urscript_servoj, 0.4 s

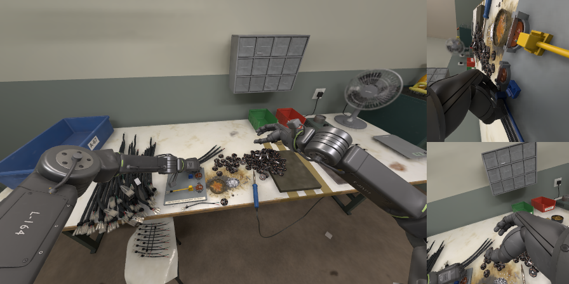R joints 27 65 -13 133 -132 60 -80, 516 -224 297, 44 70 -56, 86 -50 5, 39, tips 13 14 104, 20 65 105, 5 66 105, -8 34 56, -17 33 50. L joints 91 14 -134 70 52 1 5, 647 20 20, 60 2 -80, -3 100 0, 3, tips 14 -27 90, 15 -48 91, 6 -36 55, -9 -34 50, -18 -33 45. Torso joints 654. Base. Head -8 38. Camera 139 -13 587, 78 -11 -62, -14 -99 0
servoj([0.4685, 1.1371, -0.2345, 2.3139, -2.3063, 1.0407, -1.3958]) # right
rq_move(131) # right
set_thumb([0.013, 0.014, 0.104]) # right
set_index([0.020, 0.065, 0.105]) # right
set_middle([0.005, 0.066, 0.105]) # right
set_ring([-0.008, 0.034, 0.056]) # right
set_little([-0.017, 0.033, 0.050]) # right
servoj([1.5942, 0.2529, -2.3454, 1.2278, 0.9103, 0.0241, 0.0827]) # left
rq_move(245) # left
set_thumb([0.014, -0.027, 0.090]) # left
set_index([0.015, -0.048, 0.091]) # left
set_middle([0.006, -0.036, 0.055]) # left
set_ring([-0.009, -0.034, 0.050]) # left
set_little([-0.018, -0.033, 0.045]) # left
set_torso([0.654])
set_base([0.000, 0.000, 0.0000])
set_head([-0.1379, 0.6609])

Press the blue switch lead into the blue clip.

servoj([0.4684, 1.1377, -0.2338, 2.3152, -2.3062, 1.0413, -1.3948]) # right
rq_move(130) # right
set_thumb([0.013, 0.013, 0.104]) # right
servoj([1.6406, 0.3273, -2.3143, 1.3463, 0.9151, -0.0059, 0.0910]) # left
rq_move(255) # left
set_thumb([0.015, -0.036, 0.085]) # left
set_index([0.017, -0.038, 0.086]) # left
set_middle([0.006, -0.037, 0.054]) # left
set_ring([-0.008, -0.035, 0.047]) # left
set_little([-0.018, -0.034, 0.044]) # left
set_head([-0.1368, 0.6615])
